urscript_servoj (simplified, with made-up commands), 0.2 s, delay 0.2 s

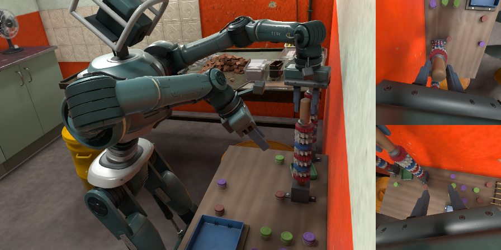R joints 128 42 -117 123 -97 55 61, 466 -101 305, 52 23 -82, 40 -92 0, 42. L joints 110 10 -100 57 -70 95 -54, 562 58 327, 0 0 -100, -98 18 0, 35. Torso joints 384. Base. Camera 597 -815 741, -38 80 -46, 92 37 -12
right: servoj([2.2355, 0.7250, -2.0445, 2.1451, -1.6969, 0.9593, 1.0723])
right: rq_move(157)
left: servoj([1.9180, 0.1684, -1.7477, 0.9923, -1.2230, 1.6595, -0.9415])
left: rq_move(174)
set_torso([0.384])
set_base([0.000, 0.000, 0.0000])

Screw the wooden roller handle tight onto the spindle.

left: servoj([1.9208, 0.1723, -1.7522, 0.9973, -1.2150, 1.6526, -0.6541])
left: rq_move(200)
